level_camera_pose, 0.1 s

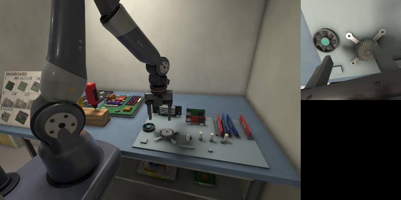R 17 335 538, -1 100 1, 99 1 -16, 72. Base. Camera 424, -3 42 91, 100 7 0
R504584385499600501599501484072 B500500500

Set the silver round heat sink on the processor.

R510588378499600500599501484072
